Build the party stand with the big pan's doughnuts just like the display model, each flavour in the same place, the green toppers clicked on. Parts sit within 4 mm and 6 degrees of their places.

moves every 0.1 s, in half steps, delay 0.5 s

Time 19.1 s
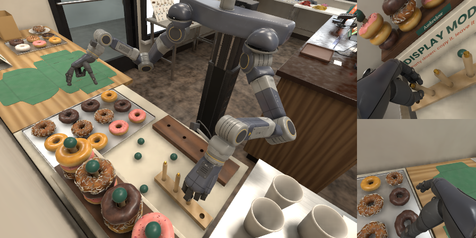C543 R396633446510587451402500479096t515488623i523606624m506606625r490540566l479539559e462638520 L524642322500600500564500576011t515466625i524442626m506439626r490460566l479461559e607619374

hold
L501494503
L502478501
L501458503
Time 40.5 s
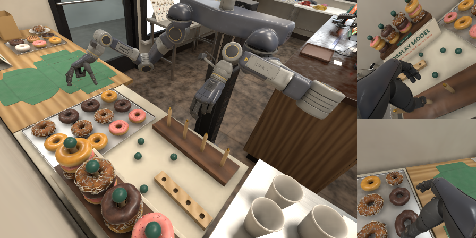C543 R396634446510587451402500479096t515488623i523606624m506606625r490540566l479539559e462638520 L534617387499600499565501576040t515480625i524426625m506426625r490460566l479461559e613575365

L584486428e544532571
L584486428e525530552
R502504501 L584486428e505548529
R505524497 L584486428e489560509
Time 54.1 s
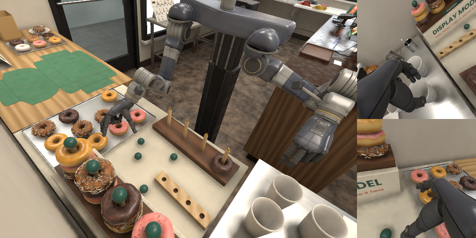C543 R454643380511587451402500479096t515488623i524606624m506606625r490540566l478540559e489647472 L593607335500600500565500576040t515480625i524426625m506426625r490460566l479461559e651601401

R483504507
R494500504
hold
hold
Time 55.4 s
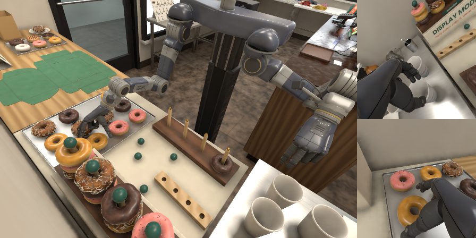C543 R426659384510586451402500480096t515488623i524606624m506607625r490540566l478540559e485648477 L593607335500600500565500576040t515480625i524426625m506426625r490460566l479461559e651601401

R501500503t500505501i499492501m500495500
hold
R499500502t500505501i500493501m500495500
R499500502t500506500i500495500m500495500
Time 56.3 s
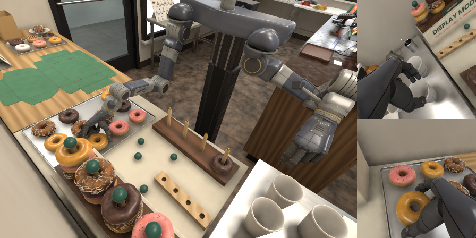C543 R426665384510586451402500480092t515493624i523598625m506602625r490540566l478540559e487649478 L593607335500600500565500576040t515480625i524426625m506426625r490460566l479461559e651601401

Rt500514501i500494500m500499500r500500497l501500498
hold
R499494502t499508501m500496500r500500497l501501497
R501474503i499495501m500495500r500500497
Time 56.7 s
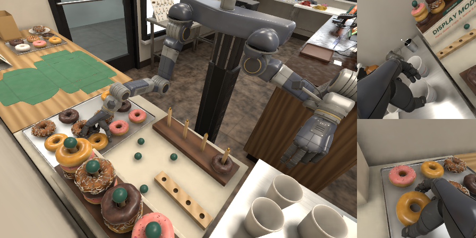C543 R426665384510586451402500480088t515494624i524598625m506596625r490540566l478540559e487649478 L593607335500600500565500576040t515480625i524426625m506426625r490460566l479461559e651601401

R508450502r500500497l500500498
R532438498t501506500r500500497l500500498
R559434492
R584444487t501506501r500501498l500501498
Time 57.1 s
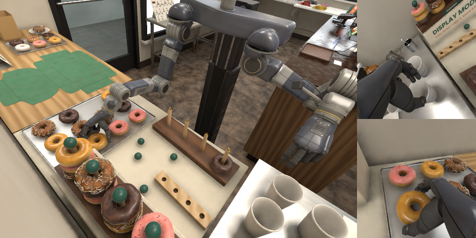C543 R426665384510586451402500480083t515498625i524596625m506597625r490540564l479540558e487649478 L593607335500600500565500576040t515480625i524426625m506426625r490460566l479461559e651601401

R595456484
R602466484t500508500i500495500m500496500r500501498l500501498
R602470484
R602472484e512496483
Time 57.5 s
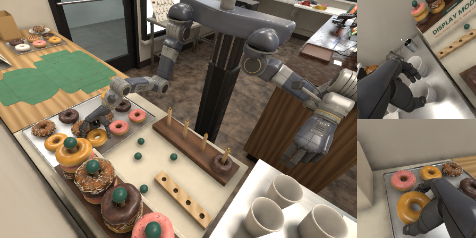C543 R429656384510586450402500480081t515499625i523595625m506595625r490540561l479540555e486648476 L593607335500600500565500576040t515480625i524426625m506426625r490460566l479461559e651601401

R602472484
R604472485
R604474485
R604474485
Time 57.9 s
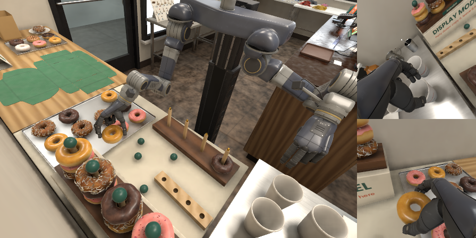C543 R449646380510586450402500480080t515500625i523594625m506594625r490541558l478541553e490648473 L593607334500600500565500576040t515480625i524426625m506426625r490460566l479461559e651601401

R604474485
R604474485t501508501i500494501m500494500r500501500
R604474485
R604474485
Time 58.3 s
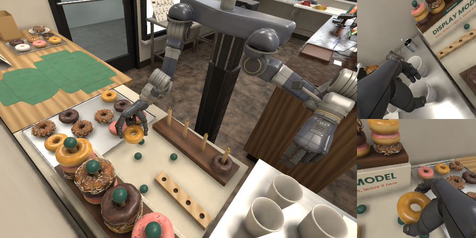C543 R471640377510586450402500480078t515501624i523593625m506594625r490541558l478542552e494646469 L593607335500600500565500576040t515480625i524426625m506426625r490460566l479461559e651601401

R604476485
R604476485
R604476485
R604476485
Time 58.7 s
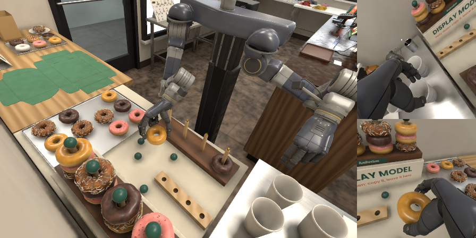C543 R494635373510586450402500480077t515501624i523592625m506593625r490542557l478542552e500643461 L593607335500600500565500576040t515480625i524426625m506426625r490460566l479461559e651601401

R604478485
R604482485
R604486485
R599492488
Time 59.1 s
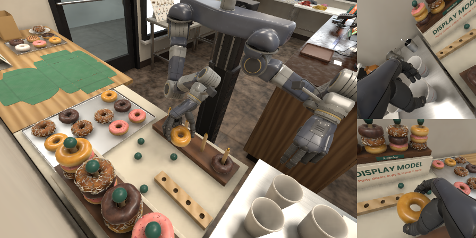C543 R517630369510586451402500480075t515501624i523591626m506591625r490542558l478542552e509636452 L593607335500600500565500576040t515480625i524426625m506426625r490460566l479461559e651601401

R587498490
R563504493
R539504498
R516502501
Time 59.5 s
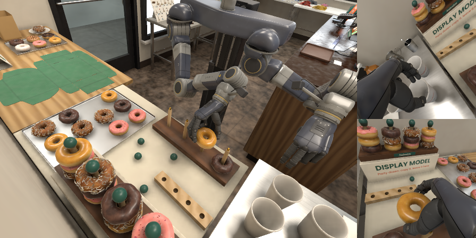C543 R540626365510586451402500480074t515502624i523591626m506591625r490542558l478542552e522627445 L593607335500600500565500576040t515480625i524426625m506426625r490460566l479461559e651601401

hold
hold
hold
hold
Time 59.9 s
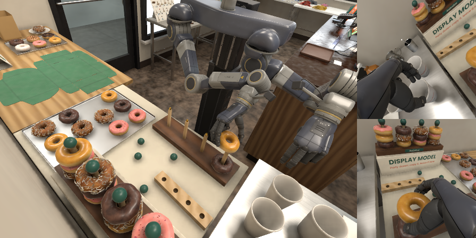C543 R559626362510586451402500480074t515502624i523590626m506591625r490542558l478542552e533618443 L593607335500600500565500576040t515480625i524426625m506426625r490460566l479461559e651601401

R501498503
R499510502
R497530503
R495552503
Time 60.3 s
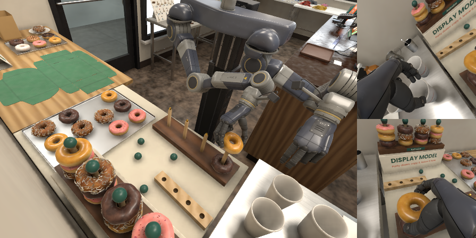C543 R561626361510586451402500480074t515502625i523590626m506591625r490542558l478542552e535618443 L593607335500600500565500576040t515480625i524426625m506426625r490460566l479461559e651601400

R497568501
R499574502
R501570504
R501556504e491516508
R499540504
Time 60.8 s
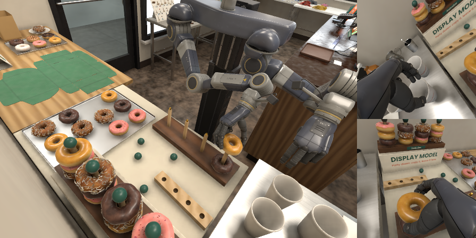C543 R561629361510586451402500480073t515502625i523590626m506591625r490542558l478542552e534619444 L593607335500600500565500576040t515480625i524426625m506426625r490460566l479461559e651601400

R497522503
R499508504
hold
hold
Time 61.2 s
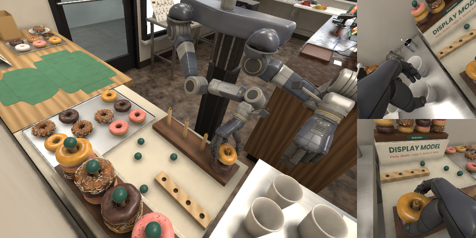C543 R560645361510586451402500480073t515502625i523590626m506591625r490542558l478542552e533625447 L593607334500600500565500576040t515480625i524426625m506426625r490460566l479461559e651601400

hold
R499500504t500504500i500498500m500499500
Rt500501500i500499500m500499500
Rt500498500i500502500m500502500
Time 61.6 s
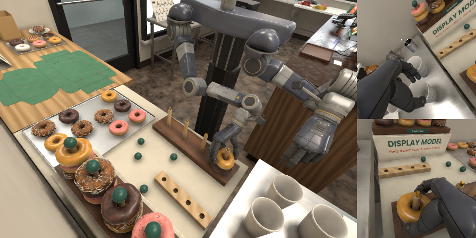C543 R560651361510586451402500480073t515502625i523590626m506591625r490542558l478542552e531627448 L593607334500600500565500576040t515480625i524426625m506426625r490460566l479461559e651601400

Rt500497500i500503500m500503500
Rt500496500i500504500m500504500
R499496502t500493500i500508500m500508500r500500502l500499501
R499478502t500489499i500509500m500512500r500500503l500498503
R499458504i500507500r500499504l500499502
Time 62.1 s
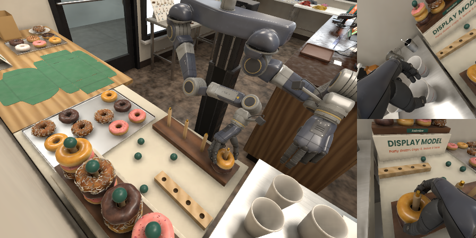C543 R560651361510586451402500480074t515501624i524591626m506591626r490542558l478542552e531627448 L593607335500600500565500576040t515480625i524426625m506426625r490460566l479461559e651601400

R496440507i500505499r499500504l501498503
R489430515i500503499r500500502l501499505
R473430533r500500502
R454438552r500500502
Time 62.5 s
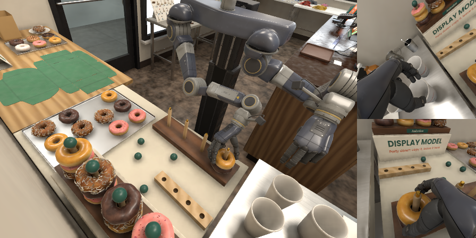C543 R560650361510586451402500480089t515494624i524599626m506598626r490542559l478541552e531627448 L593607335500600500565500576040t515480625i524426625m506426625r490460566l479461559e651601400

R440456569
R433472577r500499501l500500501
R431484579r500499501e479552546
R427492577e506556567
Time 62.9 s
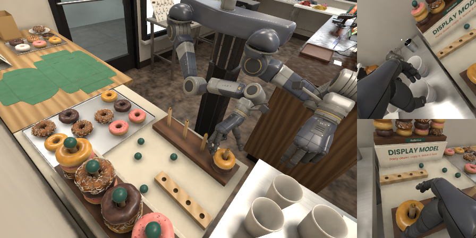C543 R559639362510586451402500480096t515488623i524605625m506606626r490542563l479539556e531625446 L593607334500600500565500576040t515480625i524426625m506426625r490460566l479461559e651601400

R425500577r500499501e510554575
R423504576e499548569
R421508575501500503500e486542563
R420510573e476538562
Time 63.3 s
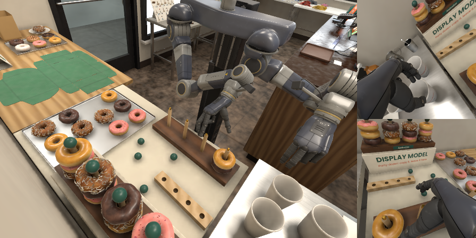C543 R546628377511586450402501480096t515488623i524605624m506606626r490541565l479539559e524632450 L593607335500600500565500576040t515480625i524426625m506426625r490460566l479461559e651601400

R419512570e479534565
R417516568e474532567
R416520565
R415522563
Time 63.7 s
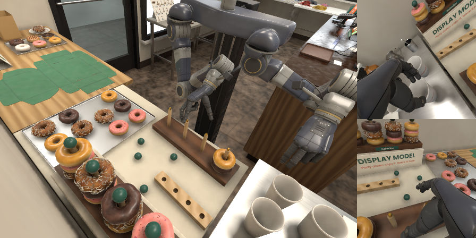C543 R532628392511586450402501479096t515488623i524605624m506606626r490540566l479539560e524643465 L593607335500600500565500576040t515480625i524426625m506426625r490460566l479461559e651601401

R414524558
R413528554
R411532549
R410534545
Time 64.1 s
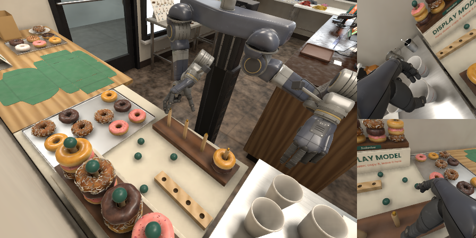C543 R512631408511586451402500479096t515488623i524605624m506606626r490540566l479539560e518651479 L593607335500600500565500576040t515480625i524426625m506426625r490460566l479461559e651601400

R409538540
R411542534
R416542526
R427540519
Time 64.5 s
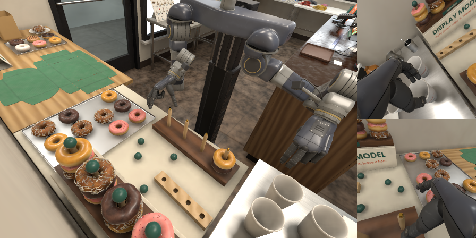C543 R495636419511587451402500479096t515488623i524605624m506606626r490540566l479539560e510656496 L593607335500600500565500576040t515480625i524426625m506426625r490460566l479461559e651601400

R446532510
R467522506
R484510505
R494502504
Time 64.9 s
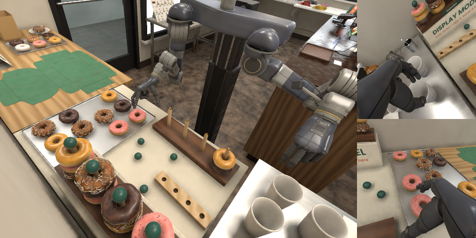C543 R475645427511587451402500479096t515488623i524605624m506606626r490540566l479539560e508655514 L593607335500600500565500576040t515480625i524426625m506426625r490460566l479461559e651601400

hold
hold
R501522503
R501544503
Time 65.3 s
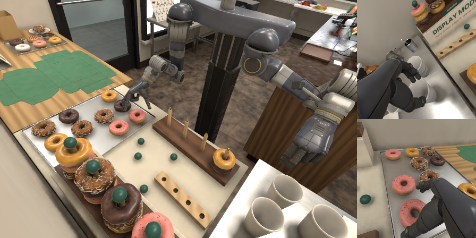C543 R463652429511587451402500479096t515488623i524605624m506606626r490540566l479539560e511654518 L593607334500600500565500576040t515480625i524426625m506426625r490460566l479461559e651601400

R499550502
R499544502
R499532502
R499518504
R499508504
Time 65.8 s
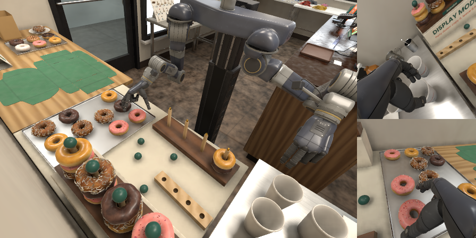C543 R463654429510587451402500479096t515488623i524605624m506606626r490540566l479539560e511654520 L593607334500600500565500576040t515480625i524426625m506426625r490460566l479461559e651601400

hold
hold
hold
Rt500510502i500496501m500496500
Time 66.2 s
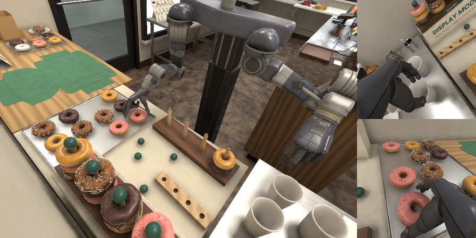C543 R463663429510587451402500479096t515488623i524605624m506606626r490540566l479539560e511652527 L593607335500600500565500576040t515480625i524426625m506426625r490460566l479461559e651601400

R499500502
Rt500508501i500494501m500496500
Rt500499500i500495500m500496500
Ri500496500m500496500
R501500503i500502500m500495500
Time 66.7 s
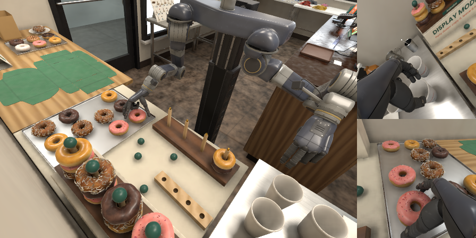C543 R463665429510587451402500480096t515488623i524605624m506606626r490540566l479539560e511652528 L593607335500600500565500576040t515480625i524426625m506426625r490460566l479461559e651601400

Rm500495500
Rt500502501i500498500m500499500
Rt500508501i500494500m500499500r500500498l500500498
Rt500509501i500495500m500498500r500500497l501500497
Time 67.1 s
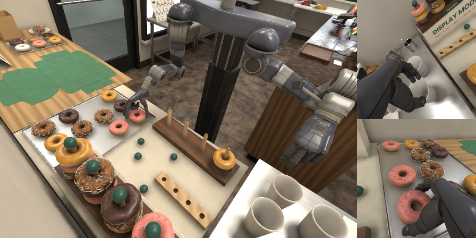C543 R463665429510587451402500480090t515495624i524598626m506600625r490540566l479539560e511652528 L593607334500600500565500576040t515480625i524426625m506426625r490460566l479461559e651601400

Rr500500497
R499496504i500496501m500495500r500500497l501501497
R499476502i500495501r500500497
R503450497t500506501m500495500r500500497l500500498
R516430478r500501497l500500498
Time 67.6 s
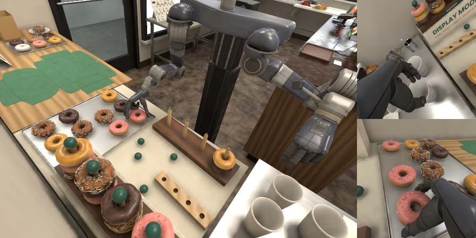C543 R463665429510587451402500480088t515494625i524596626m506598625r490540565l478539559e511652528 L593607335500600500565500576040t515480625i524426625m506426625r490460566l479461559e651601400

R529422457
R544426441
R555438434r500501499l500501499
R562448432
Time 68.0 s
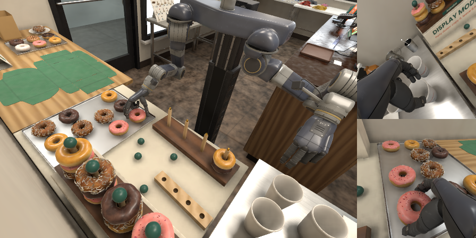C543 R463663429510587451402500480085t515496625i524595626m506597625r490540561l479540555e511652527 L593607335500600500565500576040t515480625i524426625m506426625r490460566l479461559e651601400

R566454433
R571458435
R575462436
R579466437500498500500e530476426
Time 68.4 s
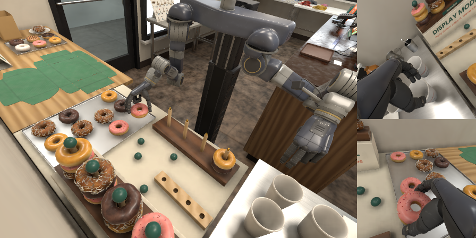C543 R469648421510586451402500480083t515497625i524594626m506597625r490541559l479540554e509656507 L593607335500600500565500576040t515480625i524426625m506426625r490460566l479461559e651601400

R582470440
R585472443
R587474446
R588478448
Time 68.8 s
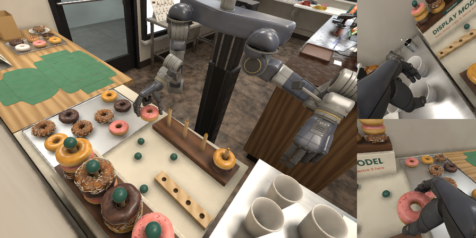C543 R481639407510587451402500480083t515498625i524594626m506596625r490542558l478541553e510654486 L593607334500600500565500576040t515480625i524426625m506426625r490460566l479461559e651601401

R590480449
R593480452r499501499l500501499
R594482455m500497500
R596486457
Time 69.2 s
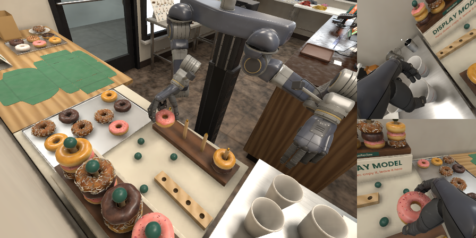C543 R501631392510587451402500479082t515498625i524594626m506596625r490542558l478541553e517648471 L593607334500600500565500576040t515480625i524426625m506426625r490460566l479461559e651601401

R595488459
R597492460
R596494462
R589500466
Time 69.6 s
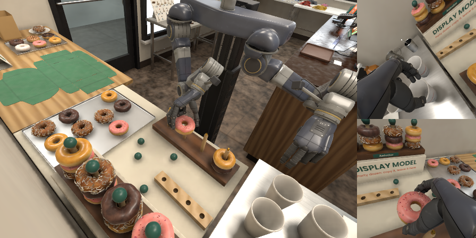C543 R521627380510587451402500479081t515498625i524593626m506596625r490542558l478541553e525640461 L593607335500600500565500576040t515480625i524426625m506426625r490460566l479461559e651601401

R579504469
R558506477
R534506486
R514504494
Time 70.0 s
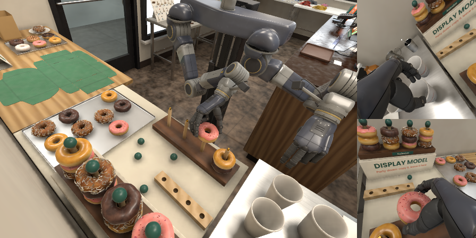C543 R542625370510587451402500479081t515499625i524593626m506595625r490542557l478542552e535631454 L593607335500600500565500576040t515480625i524426625m506426625r490460566l479461559e651601401

hold
hold
Ri499498500
hold
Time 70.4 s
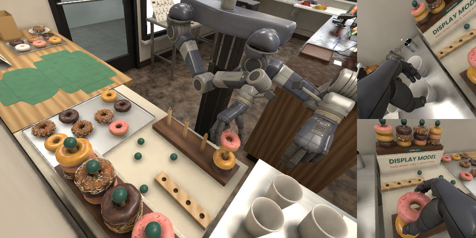C543 R558625363510587451402499479080t515499625i524593626m506595625r490542557l478542552e543621450 L593607334500600500565500576040t515480625i524426625m506426625r490460566l479461559e651601400

hold
R499498504t501505500
hold
Rm500497500
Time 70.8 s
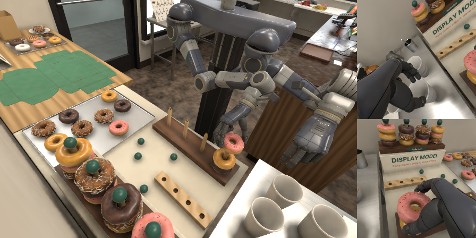C543 R561626361510587451402500479080t515499625i524593626m506595625r490542557l478542552e544619450 L593607335500600500565500576040t515480625i524426625m506426625r490460566l479461559e651601400

R499498504t500505500i500497500m500496500
hold
Rt499506501
R499510504
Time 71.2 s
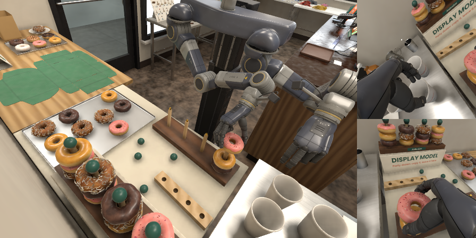C543 R561626361510587451402500479080t515499625i523593626m506595625r490542557l478542552e544620450 L593607335500600500565500576040t515480625i524426625m506426625r490460566l479461559e651601400

R497530503i501497500m500496500
R495548503
R495560503
R499558504
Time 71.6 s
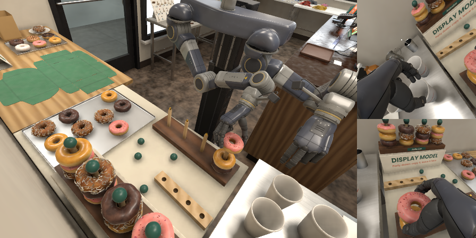C543 R561626361510587451402500479079t516499624i523592626m506594625r490542557l478542552e544620450 L593607335500600500565500576040t515480625i524426625m506426625r490460566l479461559e651601400

R501542504
R501524504
hold
hold
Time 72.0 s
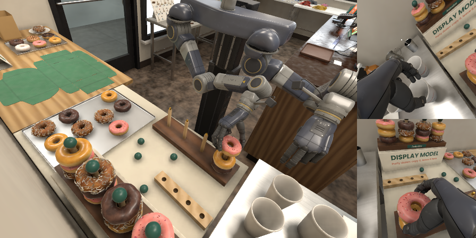C543 R560632361510587451402500479078t515500625i524591626m506594625r490542557l478542552e543623451 L593607335500600500565500576040t515480625i524426625m506426625r490460566l479461559e651601400

hold
hold
R499500502t501504500m500497500
Rt500501500i500499500m500499500
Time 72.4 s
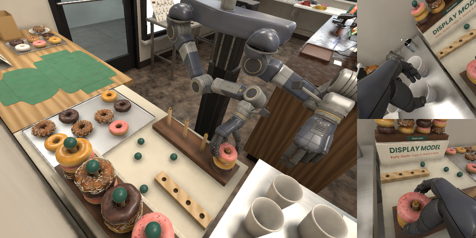C543 R560642361510587451402500479077t515500625i524591626m506593625r490542557l478542552e541626453 L593607335500600500565500576040t515480625i524426625m506426625r490460566l479461559e651601400

R499500502t500499500i500501500m500501500
Rt500498500i500503500m500503500
Rt500497500i500504500m500504500
R499494504t500496500i500505500m500505500
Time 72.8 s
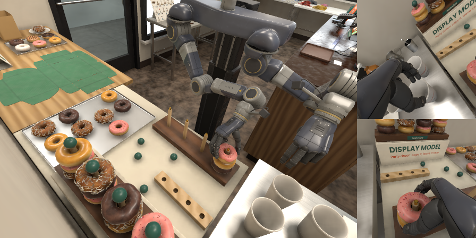C543 R560643361510587451402500479077t515500625i524591626m506593625r490542557l478542552e541627454 L593607335500600500565500576040t515480625i524426625m506426625r490460566l479461559e651601400

R499476504t500492499i500512499m500510500r500499504l500499501
R499456504t500493499l501497503
R495444509t500495499l500499503
R483440520r500500502l500499502
